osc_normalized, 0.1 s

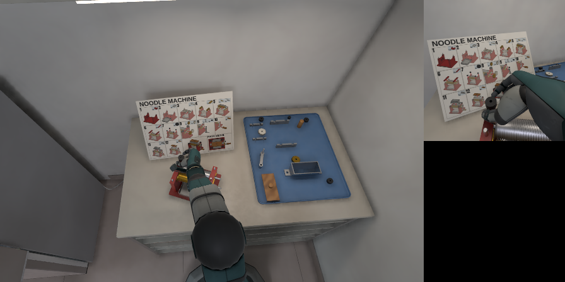R 605 -157 137, 62 32 -71, 46 -89 -1, 21, tips 15 22 124, 16 72 125, 6 43 72. Base. Camera 155 -1 1012, 43 -30 -85, -56 -83 0

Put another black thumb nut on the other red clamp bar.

[0.001, 0.000, 0.040, 0.000, 0.000, 0.000, 0.56, 0.000, 0.000, 0.000, 0.000, 0.000, 0.000, 0.000, 0.000, 0.000, 0.000, 0.000, 0.000]
